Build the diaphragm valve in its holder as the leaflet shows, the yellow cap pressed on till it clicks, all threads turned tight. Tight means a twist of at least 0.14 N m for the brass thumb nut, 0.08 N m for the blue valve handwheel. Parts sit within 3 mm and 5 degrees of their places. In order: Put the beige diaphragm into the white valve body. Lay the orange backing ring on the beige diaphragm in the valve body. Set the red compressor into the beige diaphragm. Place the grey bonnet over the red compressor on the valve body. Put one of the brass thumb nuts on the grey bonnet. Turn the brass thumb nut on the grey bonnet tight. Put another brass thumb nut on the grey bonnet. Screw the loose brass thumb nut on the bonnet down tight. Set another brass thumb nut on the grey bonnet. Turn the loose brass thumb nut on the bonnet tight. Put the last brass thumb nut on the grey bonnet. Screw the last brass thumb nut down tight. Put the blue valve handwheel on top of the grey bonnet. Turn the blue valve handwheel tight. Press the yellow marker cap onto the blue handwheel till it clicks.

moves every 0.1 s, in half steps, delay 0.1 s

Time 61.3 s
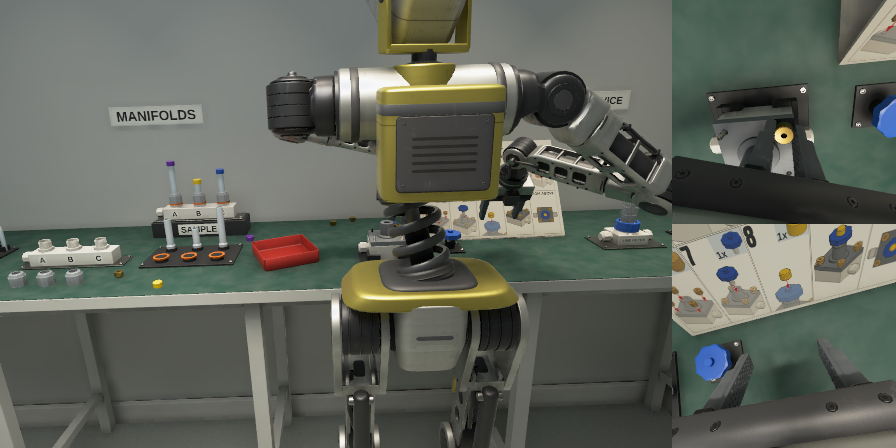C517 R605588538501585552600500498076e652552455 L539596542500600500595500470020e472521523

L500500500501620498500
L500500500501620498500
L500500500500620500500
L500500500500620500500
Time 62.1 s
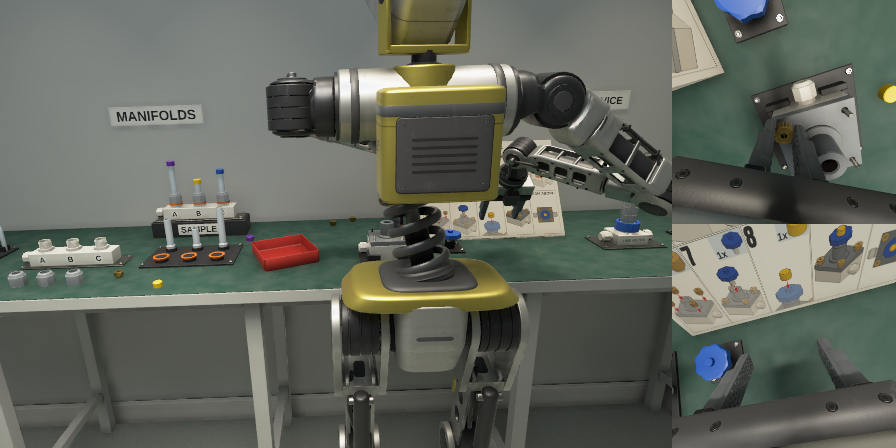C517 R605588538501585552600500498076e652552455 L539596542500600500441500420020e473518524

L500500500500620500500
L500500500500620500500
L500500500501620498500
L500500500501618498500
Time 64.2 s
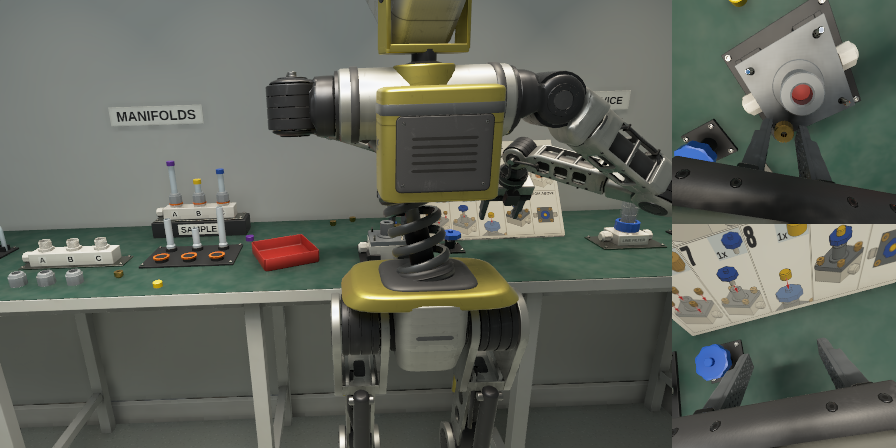C517 R605588538501585552600500498076e652552455 L539596542500600500417500556028e474516524

L500500500500380500500
L498500499500382500500
L498500499500382500500
L500500500498380499500
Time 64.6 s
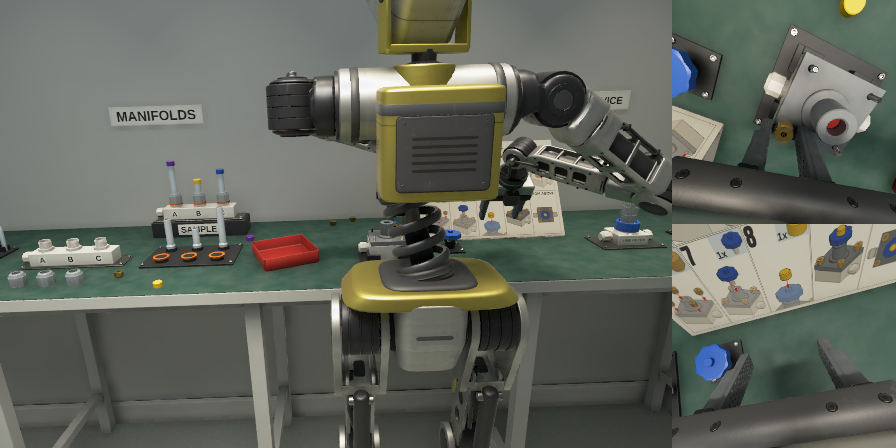C517 R605588538501585552600500498076e652552455 L539596542500600500405500470028e473517524

L502500499498380499500e502498501
L500500500499380502500
L500500500499382502500
L500500500500382500500
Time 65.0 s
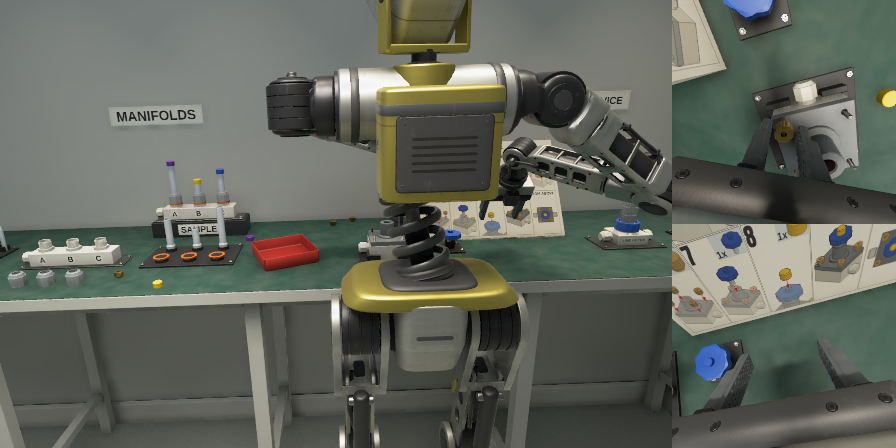C517 R605588538501585552600500498076e652552455 L539596542500600500465500407028e473517524

L500500500500380500500
L500500500500380500500
L500500500500380500500
L500500500500382500500
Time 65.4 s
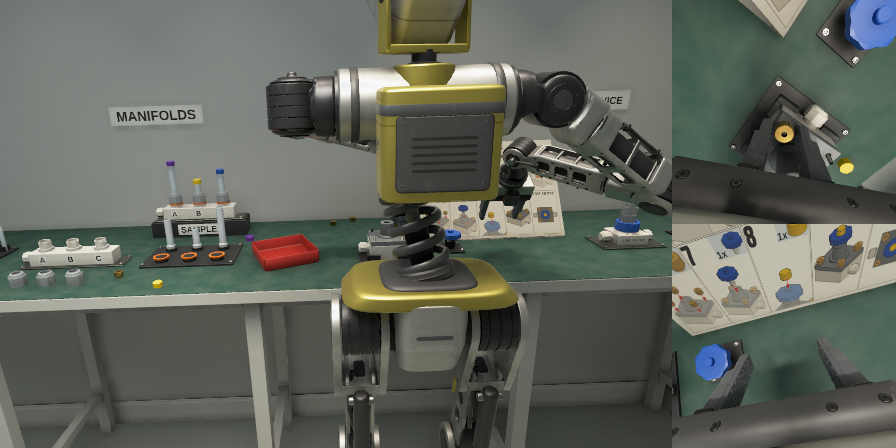C517 R605588538501585552600500498076e652552455 L539596542500600500551500414028e473519524

L500500500500382500500
L500500500499380502500
L500500500499380502500
L500500500500380500500
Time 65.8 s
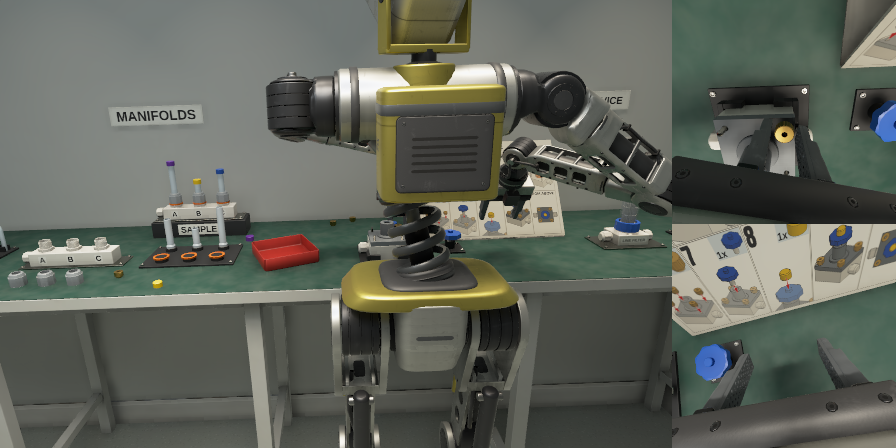C517 R605588538501585552600500498076e652552455 L539596542500600500599500486028e472521523

L500500500500382500500
L500502500500382500500e500502500
L500500500500380500500
L500500500500396500486
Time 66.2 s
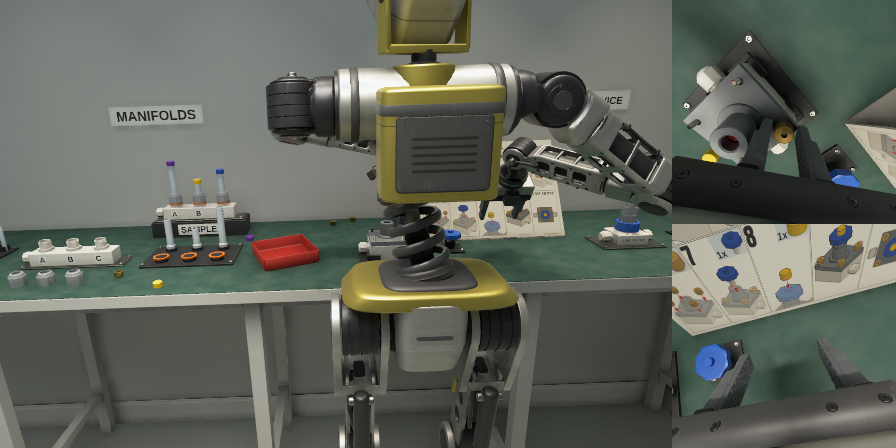C517 R605588538501585552600500498076e652552455 L539596542500600500573500568028e472522523

L500500500500480500500
L500500500500570500500
L500500500500612500500
L500500500500618500493
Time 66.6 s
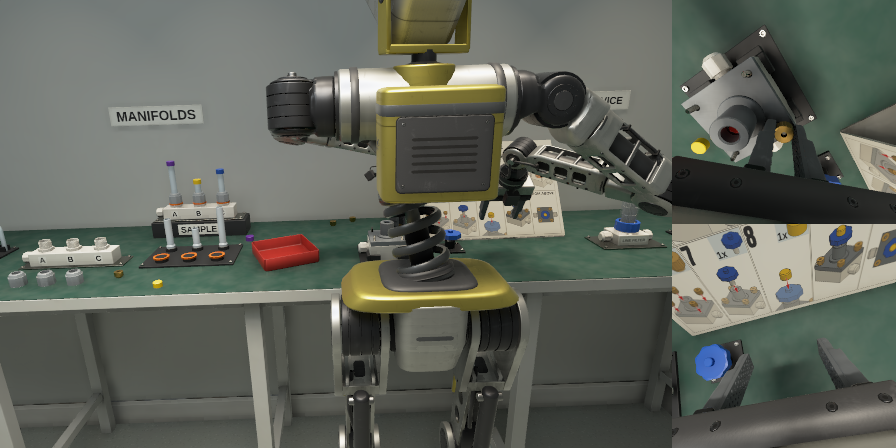C517 R605588538501585552600500498076e652552455 L539596542500600500576500565021e472523523

L500500500500620500504
L500500500500620500500
L500500500500620500500
L500500500500620500500
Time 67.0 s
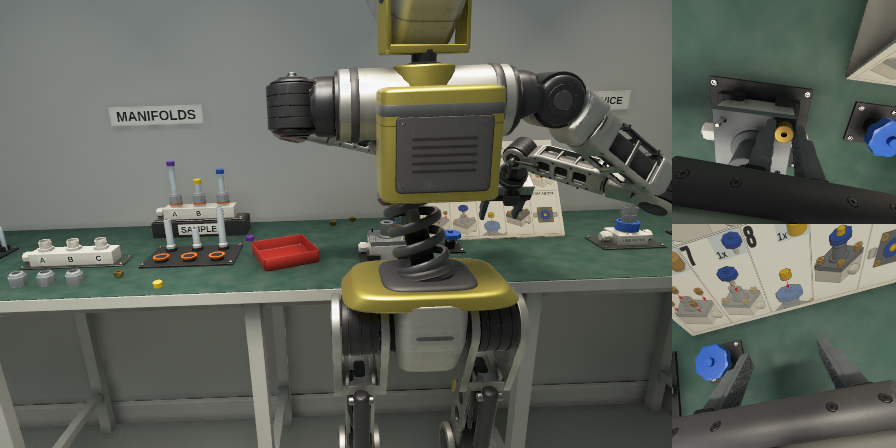C517 R605588538501585552600500498076e652552455 L539596542500600500598500481020e472521523

L500500500500618500500
L500500500500618500500
L500500500501620498500
L500500500501620498500e501486502
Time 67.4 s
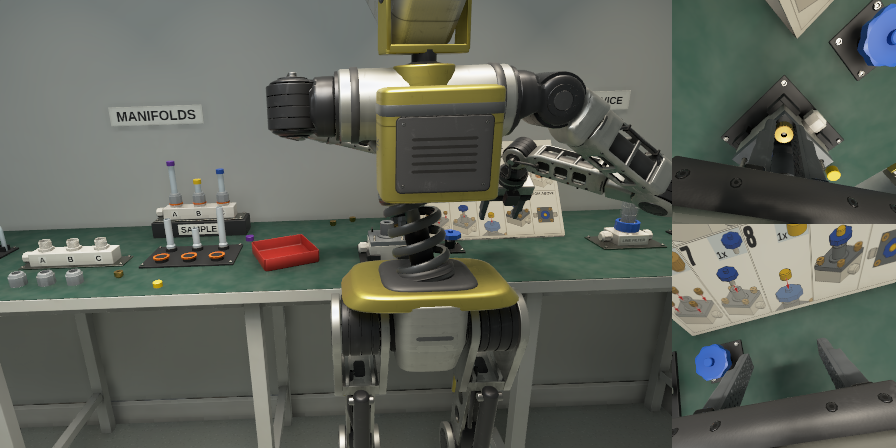C517 R605588538501585552600500498076e652552455 L539596542500600500547500411021e473520524

L500500500500620500500
L500500500500620500500
L500500500500618500500
L500500500501618498500
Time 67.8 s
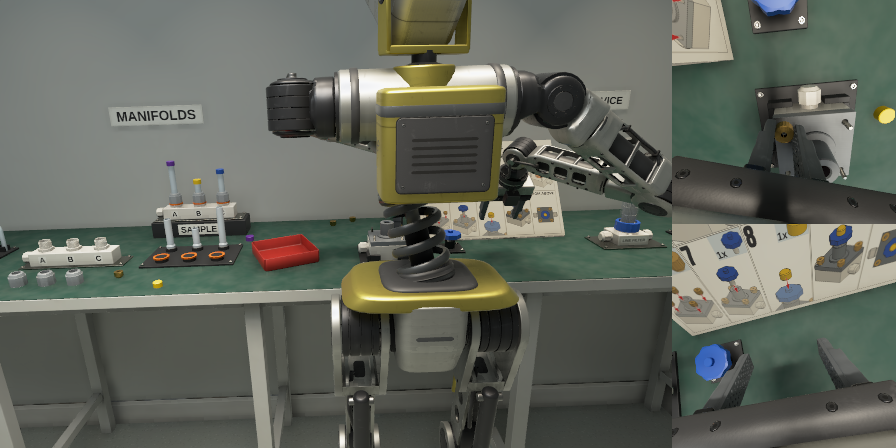C517 R605588538501585552600500498076e652552456 L539596542500600500460500409021e473518524

L500500500501620498500
L500500500500620500500
L500500500500620500500
L500500500501620498500
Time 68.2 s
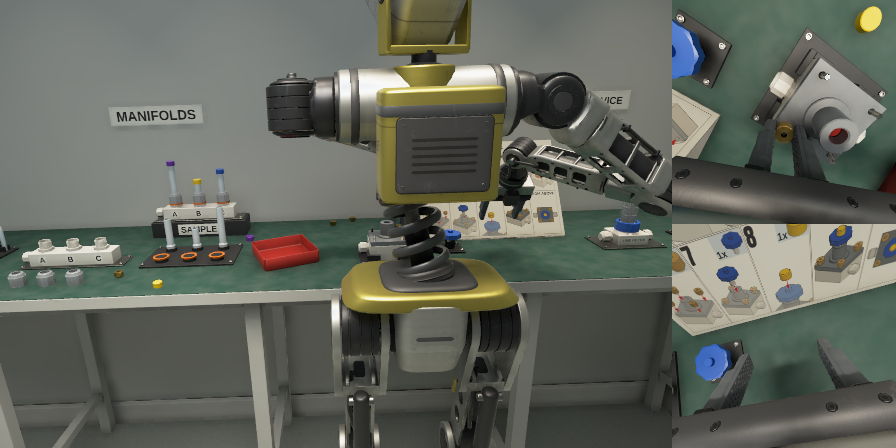C517 R605588538501585552600500498076e652552456 L539596542500600499403500474020e473517524

L500500500501620498500
L500500500501618498500
L500500500500618500500
L500500500500612500500e500488500
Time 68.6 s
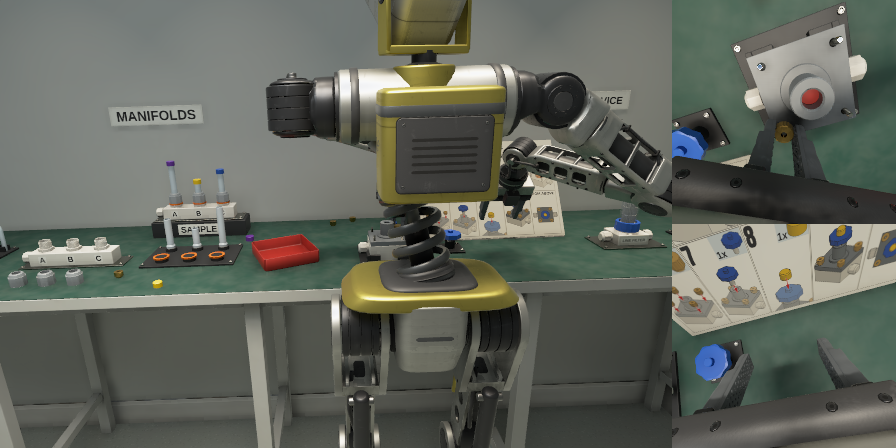C517 R605588538501585552600500498076e652552456 L539596542500600499420501559020e474517524

L500500500501570498500
L500500500500524500500
L500498500500504500500
hold
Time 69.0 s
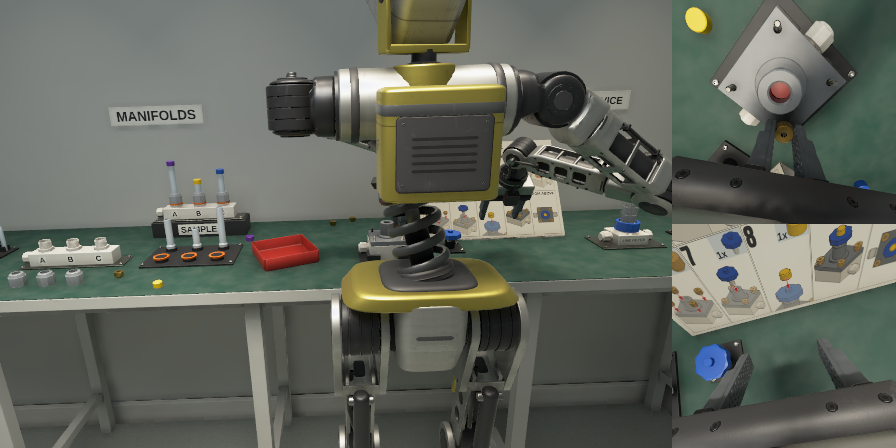C517 R605588538501585552600500498076e652552455 L539596542500600499451501587020e474516524

L500498500500492500510
L500498500500450500508
L500500500500406500500
L500502500500386500500
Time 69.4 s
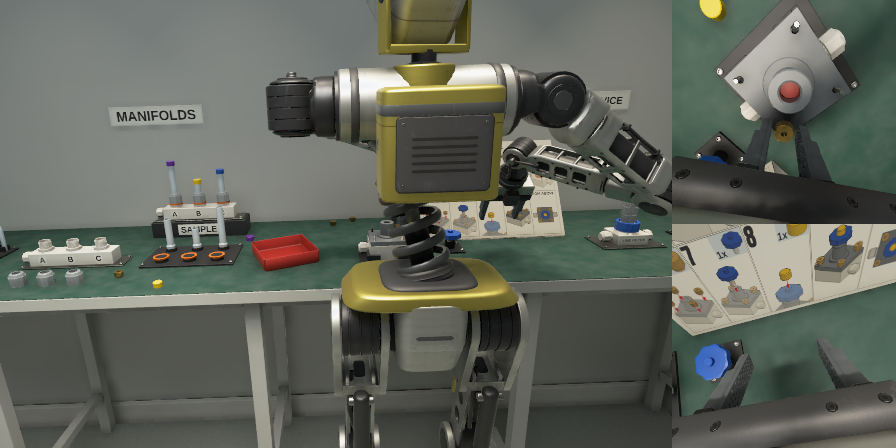C517 R605588538501585552600500498076e652552455 L539596542500600499438501579028e474516524

L500500500500380500500
L500500500500380500500
L500500500500380500500
L500500500500380500500
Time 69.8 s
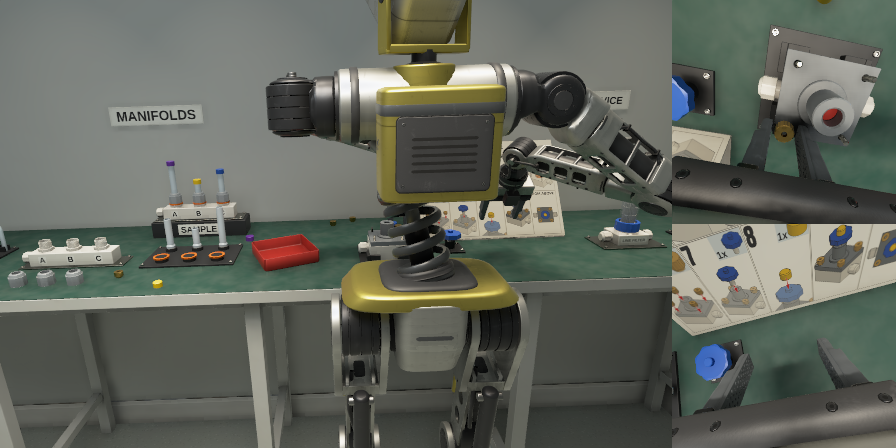C517 R605588538501585552600500498076e652552455 L539596542500600500400500492028e473517524

L500500500498382499500
L500500500498382499500
L500500500499380502500
L500500500499380502500e500496500
